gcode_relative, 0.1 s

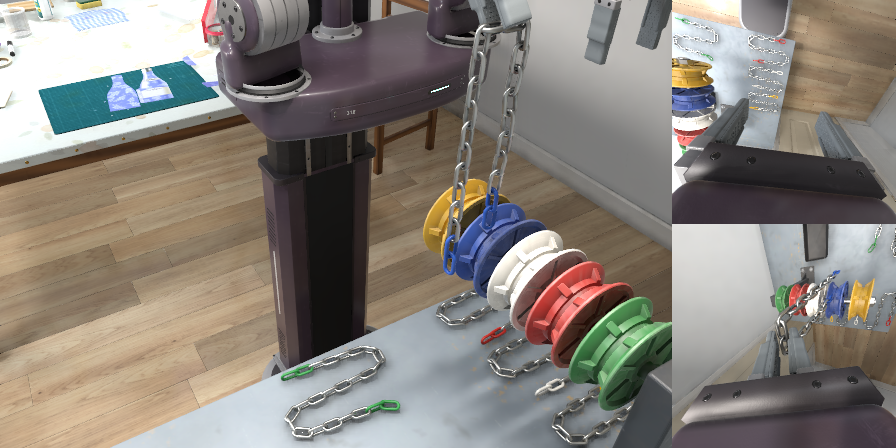R 441 -106 1385, 56 8 -82, -83 1 -56, 17. L 354 214 1268, 0 0 -100, 0 100 0, 94. Base. Camera 847 -519 1568, -69 39 -61, 50 87 -1

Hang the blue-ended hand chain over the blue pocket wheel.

T1 G91 G1 X-0.2 Y13.1 Z-1.7 A0.0 B0.0 C0.0 S0.0
